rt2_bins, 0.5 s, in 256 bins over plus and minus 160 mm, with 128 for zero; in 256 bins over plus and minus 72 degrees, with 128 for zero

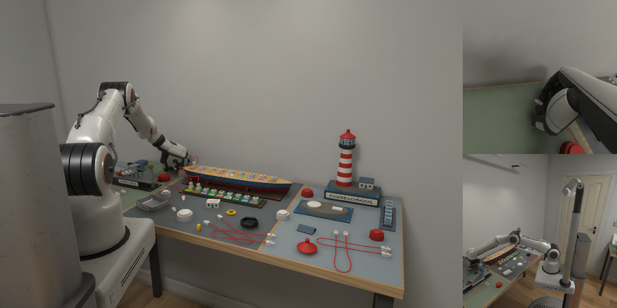R 892 40 -3, 17 10 -98, 51 -86 1, 4, tips 25 48 154, 26 85 156, 9 62 105, -14 57 94, -30 56 85. Base. Camera -574 -410 534, 95 11 -29, 11 -99 -2

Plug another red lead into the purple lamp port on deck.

0 127 128 131 128 128 128 246 128 128 129 128 128 128 128 128 128 128 128 128 128 128 128 128 128 128
